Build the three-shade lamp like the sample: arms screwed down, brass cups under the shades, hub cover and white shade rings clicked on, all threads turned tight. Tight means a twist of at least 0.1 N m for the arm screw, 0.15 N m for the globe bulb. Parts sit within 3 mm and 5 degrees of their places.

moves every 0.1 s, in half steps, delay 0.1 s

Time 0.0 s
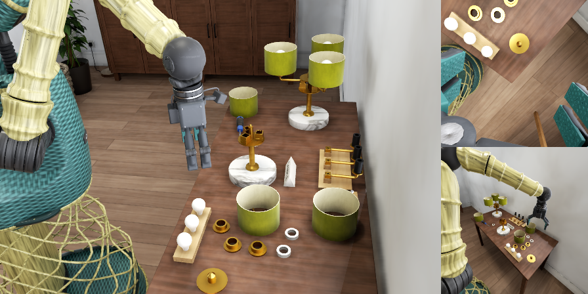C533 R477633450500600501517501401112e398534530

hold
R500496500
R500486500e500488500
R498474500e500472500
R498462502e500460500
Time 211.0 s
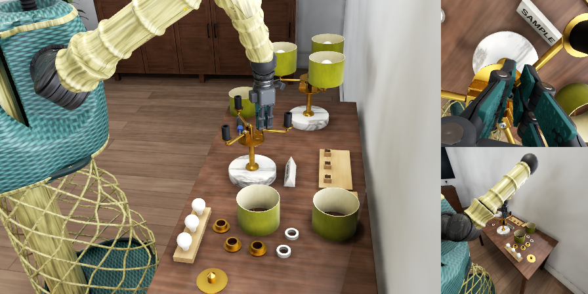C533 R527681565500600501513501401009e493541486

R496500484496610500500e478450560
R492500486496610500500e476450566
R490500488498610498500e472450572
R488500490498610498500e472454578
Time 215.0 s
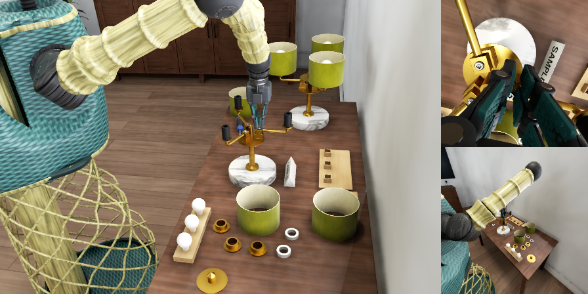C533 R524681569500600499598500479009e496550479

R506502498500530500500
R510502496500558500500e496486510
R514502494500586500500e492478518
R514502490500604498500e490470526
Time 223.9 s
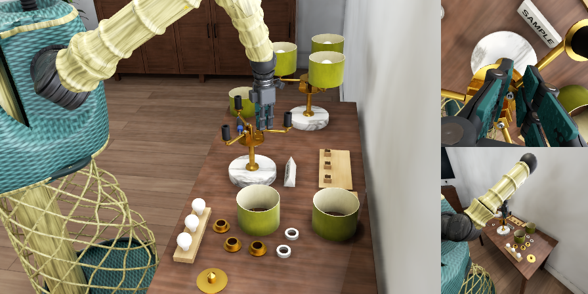C533 R527681567500600499537499407016e493542486

R486502512500392500500e512534472
R486502508500406500500e510530478
R488502504500430500500e506522482
R492502502500456500484
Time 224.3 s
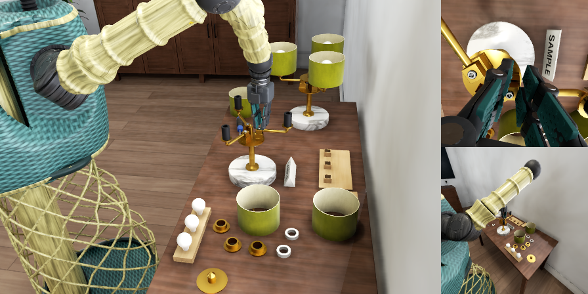C533 R525681569500600500592500460016e496549480

hold
hold
hold
R504502500500512500500
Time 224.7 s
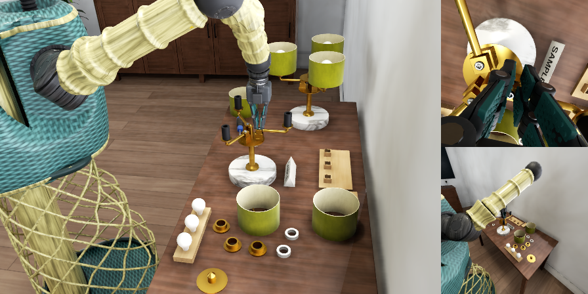C533 R524681569500600500598500479010e496550478

R506502498500530500500
R510502496500556500500e496484514
R512502494500586500500e494476520
R514502490498606500500e490468528
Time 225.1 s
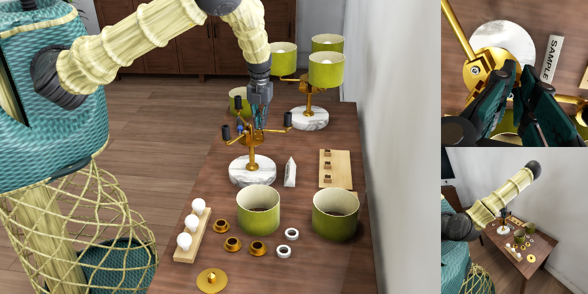C533 R525681569500600500591500458010e496548480

R512500486498612498500e488464532
R508500484498612498500e484460536
R504500484498612498500e482454544
R502500484498610500500e480454548
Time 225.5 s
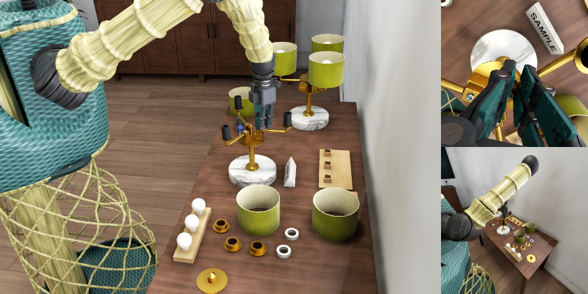C533 R527681566500600501533501406010e493542485

R498500484498610500500e478452554
R494500484496610500500e476452562
R490500486496610500500e474452570
R488500490496610500500e474452576
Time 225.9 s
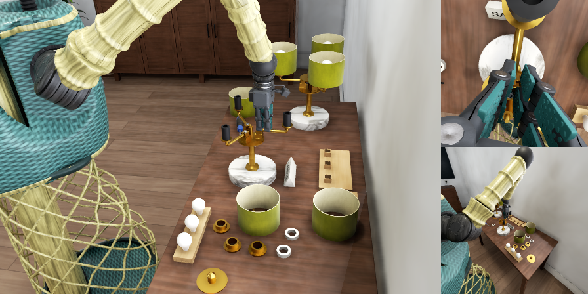C533 R527682563500600501453501412010e489532495

R486500492498610500500e472454580
R484500496498610500500e470460584
R484500498498610500500e468466586
R486500502498596500500e472474576
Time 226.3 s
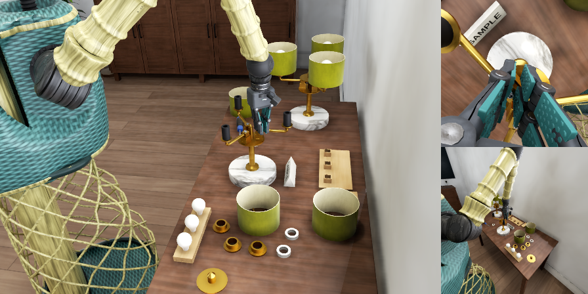C533 R524682560500600500403500474010e483522511

R490500504498572500500e480482560
R494500502500544500500e486488544
hold
hold
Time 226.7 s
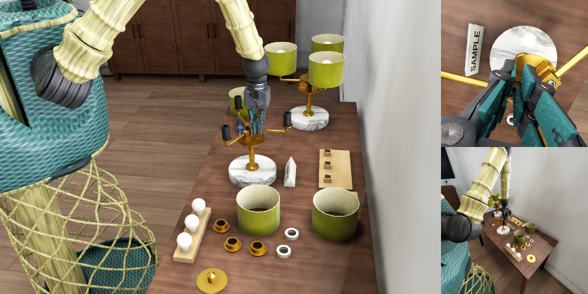C533 R521682561500600500404500529009e478518524

R502500500
hold
R502500500500500500510
R502500500500500500506
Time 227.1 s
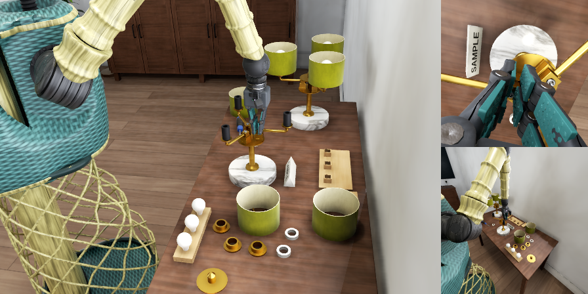C533 R521682561500600500405500530009e478518525

hold
hold
hold
hold
R502500502500480500500
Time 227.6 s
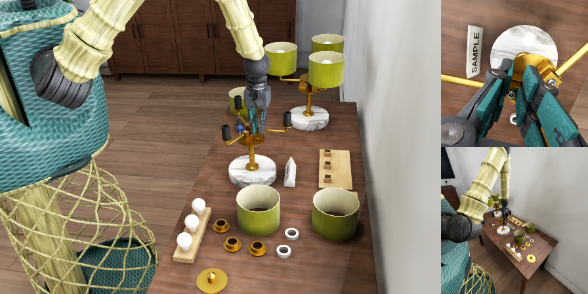C533 R521682561500600500405500530015e478518525

R506500502500454500500
R512500500500424500500e520518446
R514500500500406500500e526526428
R512500502500418500500e524526436
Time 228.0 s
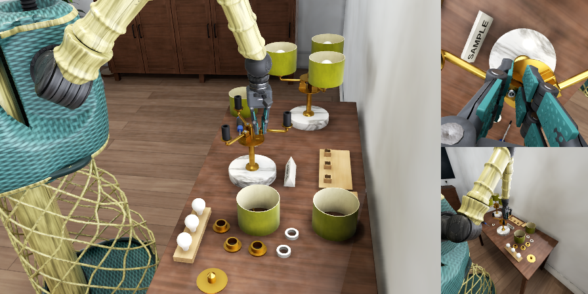C533 R523682561500600500401500489015e480520519

R508500502500442500485
R504500502500470500500
R500500502500490500500
hold
